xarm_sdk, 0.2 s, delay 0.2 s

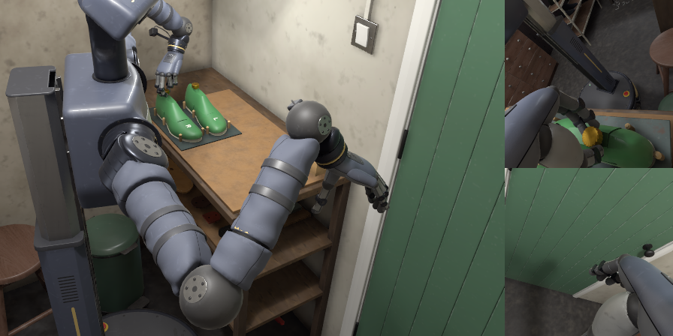R 448 -377 321, 0 0 -100, 100 0 0, 96, tips 15 -12 123, 21 106 124, 4 106 125, -13 107 122, -28 104 102. L 228 569 112, 0 0 -100, 59 81 0, 18, tips 15 -30 124, 24 -63 125, 6 -63 125, -10 -43 55, -22 -42 50. Base. Camera 42 -1061 925, 25 78 -57, 96 -27 5
right.set_servo_cartesian([448.3, -377.0, 320.6, -180.0, 0.0, 90.0])
right.set_gripper_position(850)
right.move_thumb(14.9, -12.1, 123.1)
right.move_index(21.1, 105.7, 124.2)
right.move_middle(3.9, 106.3, 125.3)
right.move_ring(-12.5, 106.7, 121.6)
right.move_little(-28.2, 104.4, 102.2)
left.set_servo_cartesian([228.5, 569.3, 112.2, 179.9, 0.2, 143.9])
left.set_gripper_position(161)
left.move_thumb(15.3, -29.7, 123.8)
left.move_index(24.3, -63.2, 125.3)
left.move_middle(6.5, -62.5, 124.6)
left.move_ring(-9.9, -43.0, 55.5)
left.move_little(-21.8, -41.6, 50.5)
base.move(0.0, 0.0, 0.0)

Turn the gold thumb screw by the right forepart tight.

right.set_servo_cartesian([448.4, -376.5, 320.7, -180.0, 0.0, 90.0])
left.set_servo_cartesian([228.4, 570.1, 112.4, 179.9, 0.2, 145.1])
left.set_gripper_position(195)
left.move_thumb(15.4, -27.1, 124.0)
left.move_index(24.5, -65.8, 125.4)
left.move_middle(6.5, -65.8, 124.8)
left.move_ring(-10.0, -43.3, 55.3)
left.move_little(-21.2, -40.8, 51.0)
